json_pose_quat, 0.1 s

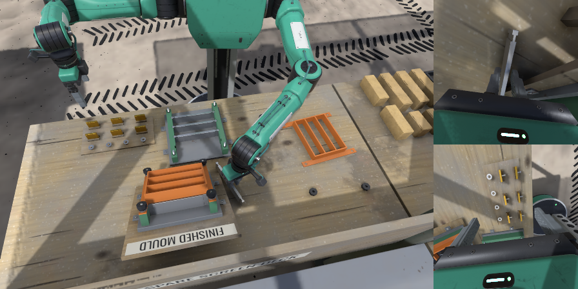R 538 -496 278, 0 0 -100, -98 -18 0, 110. L 782 20 51, 8 -13 -99, 50 -85 15, 21. Base. Camera 1188 -58 953, -54 2 -84, 1 100 1
{"right": {"position": [0.538, -0.496, 0.278], "rotation": [0.001, 0.769, -0.639, 0.000], "gripper": 0.110}, "left": {"position": [0.782, 0.020, 0.051], "rotation": [0.074, 0.962, 0.261, 0.022], "gripper": 0.021}, "base": [0.000, 0.000, 0.000]}

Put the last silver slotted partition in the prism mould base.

{"left": {"position": [0.783, 0.018, 0.037]}}
